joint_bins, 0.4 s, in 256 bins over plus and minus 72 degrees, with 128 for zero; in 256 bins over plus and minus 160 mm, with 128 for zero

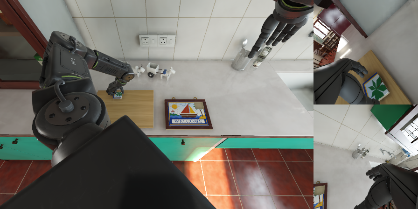R joints 137 -1 -116 80 105 -67 75, 529 93 467, 0 0 -100, 100 0 0, 81, tips 13 -10 103, 18 89 104, 3 90 105, -11 90 102, -24 88 86. L joints 82 79 -130 83 72 -75 155, 281 607 40, -1 1 -100, 77 -64 -1, 60, tips 13 -3 104, 20 -76 105, 5 -76 105, -9 -34 55, -18 -33 50. Torso joints 812. Base. Head 46 55. Camera 103 55 658, 40 41 -82, 72 -70 0

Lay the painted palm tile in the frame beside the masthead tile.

128 128 128 128 128 128 128 255 128 128 128 128 128 128 128 128 128 128 128 128 128 128 128 122 124 127 125 129 134 129 190 128 128 128 128 128 128 128 128 128 128 128 128 128 128 128 128 128 128 128 128 128
